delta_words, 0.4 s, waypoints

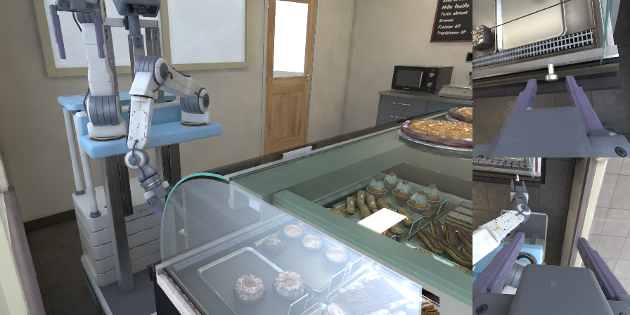R -390 15 844, 0 100 0, -79 0 -61, 80. L -190 537 896, 52 83 -23, -75 31 -58, 44. Camera 651, 0 33 94, 100 0 0

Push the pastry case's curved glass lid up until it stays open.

R right 0 L right 14 down 25 near 6 tipaway 0
